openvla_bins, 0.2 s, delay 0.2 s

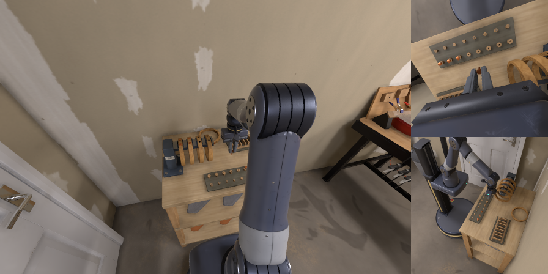R 130 62 743, 2 79 61, -98 15 -15, 12. Base. Head -10 43. Camera 711, 0 -73 -68

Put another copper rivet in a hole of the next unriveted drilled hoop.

100 106 126 121 130 127 0 128 128 128 128 128
